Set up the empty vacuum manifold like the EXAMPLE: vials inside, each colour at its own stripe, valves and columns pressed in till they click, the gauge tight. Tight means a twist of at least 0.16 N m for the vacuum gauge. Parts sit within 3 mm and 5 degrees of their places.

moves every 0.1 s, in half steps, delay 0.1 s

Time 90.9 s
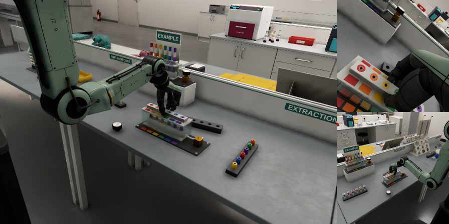C528 R501622483500600500560500580024t519535648i530578649m508578649r487551567e433572390

Rt500508498i500496499m500496498
Rt500501500i500501500m500500501
R500500500t500499500m500501500
R500498500i500501500
R500488500t500499500i500501500m500501500
R500476500i500501500m500501500
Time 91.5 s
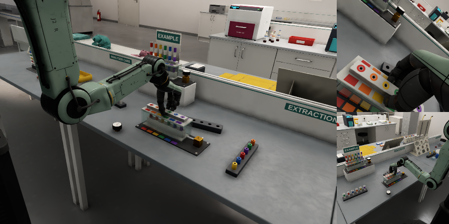C528 R501621483500600500560500580027t519533648i530580649m508580649r487551567e433572390

R500462498t500495500i500505500m500505500r500500501
R500448500t500493500m500505500r500498506
R500432500m500504500r500497508
R500420500r500498508
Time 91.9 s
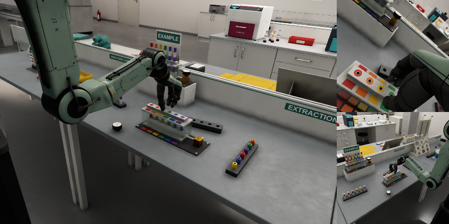C528 R501613483500600500560500580036t519529648i530584649m508584649r487550569e434572390

R500414500r500500506
R500414500r500500504
R502414500i500501500m500501500
R500420500r500500501
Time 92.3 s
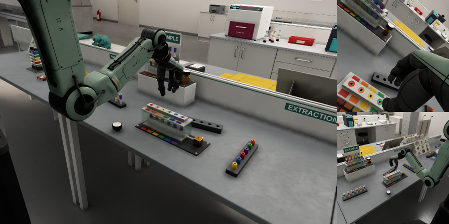C528 R501595483500600501560499580040t519526648i530585649m508586649r487548578e437572394

R500452500
R500484500
hold
R500500500
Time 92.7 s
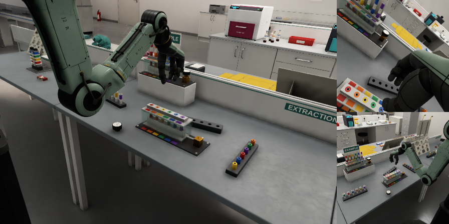C528 R501584483500600500560500580041t519526648i531586649m508586650r487548579e441571399

R500502500
R500508500e500508500
R500522500e500522500
R500536500e500536500
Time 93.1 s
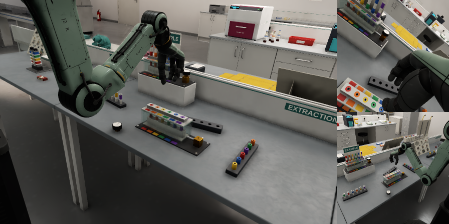C528 R501585483500600500560500580041t519526648i531586649m508587650r487548579e441572399

R500546500e498542498
R500554500e495542495
R500548500e497540495
R500540500e500540500
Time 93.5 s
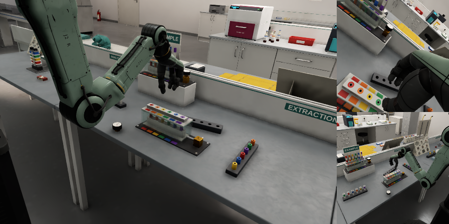C528 R501596483500600500560500580041t519526648i531586649m508587650r487548579e440580398

R500536500e502540500
R500536500e500540500
R500538500e500540500
R500540500e500540500
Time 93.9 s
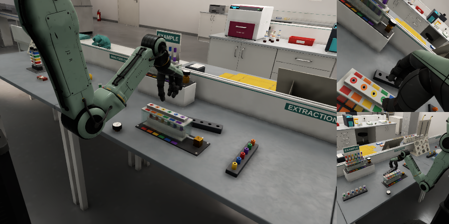C528 R501604483500600500560500580041t519526648i531586649m508587650r487548579e440589398

R500540500e500540500
R500536500e502540502
R500528500e505540505
Re503524505
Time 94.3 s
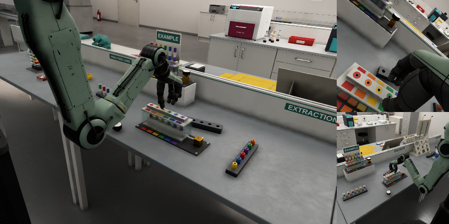C528 R501613483500600500560500580041t519526648i531586649m508587650r487548579e440598398

R500502500
hold
hold
hold
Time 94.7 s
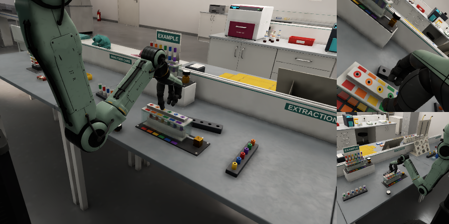C528 R501614483500600500560500580041t519526648i531586649m508587650r487548579e441601399

R507492497500506500500i500501500
R516482491500512500500t500504500i500498500m500496500
R533480478500518500500i500494500
R552484466500524500500t500504500i500491500m500496500
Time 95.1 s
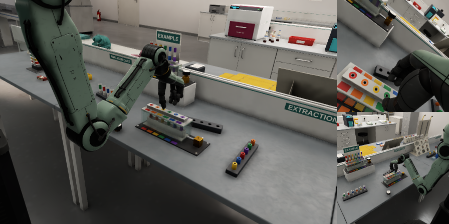C528 R504611482500600500565500576038t519528648i531585649m508584650r487548579e442601400

R571490454500530500500t500503500i500497500m500496500
R582496448500532500500t500503500i500497500m500496500
R587500445498532498500t500503500m500496500
R587504445498530498500t500503500
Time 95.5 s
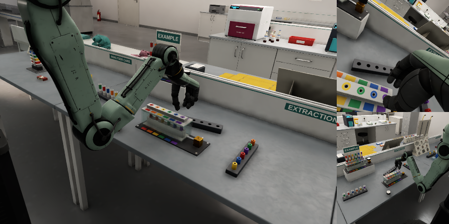C528 R520609471499600501581500559028t519532648i531579649m508579650r487548579e446600401

R587510445498528500500t500503500
R587512445498528498500t500500501
R587514445498528498500t500501500
R585518444500528498500t501508498i500497500m500496499r500500498
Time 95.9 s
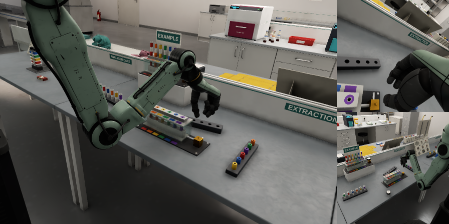C528 R539611459499600500592500540024t519534649i531578649m508578650r487548579e452599401

R585520446500530498500t500502499i500501500m500501500r500500501
R585524446498530498500t500499500i500500501m500501500r500500501
R585528446498530498500
R582532448498530498500
